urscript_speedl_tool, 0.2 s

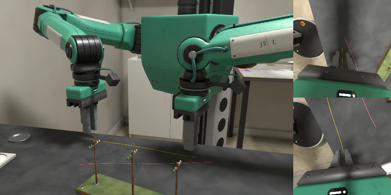R -153 262 627, 0 100 0, -41 0 -91, 17. L 105 261 532, 0 100 -1, -50 -1 -87, 20. Camera 298, 0 27 96, 100 0 0

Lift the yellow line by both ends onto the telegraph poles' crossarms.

speedl(in_tool([0.001, 0.004, 0.073, 0.00, 0.00, 0.00]), a=5) # right
rq_move(216) # right
speedl(in_tool([0.011, 0.001, 0.076, 0.01, 0.00, 0.03]), a=5) # left
rq_move(209) # left
